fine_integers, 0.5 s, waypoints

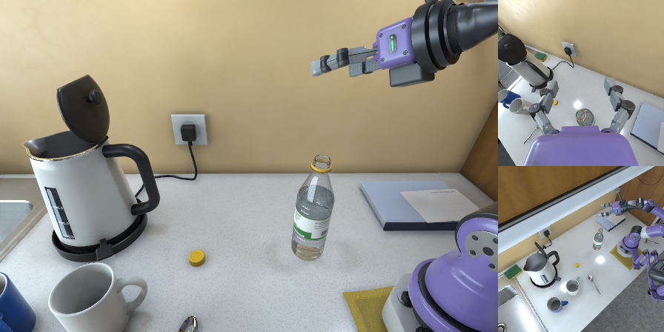R 252 -31 339, 90 -10 -42, -18 -97 -15, 75. Camera 63 337 427, 59 -60 -54, -71 -70 0
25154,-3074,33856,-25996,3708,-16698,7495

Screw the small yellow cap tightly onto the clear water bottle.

30106,5799,28456,-25443,3889,-12138,5586
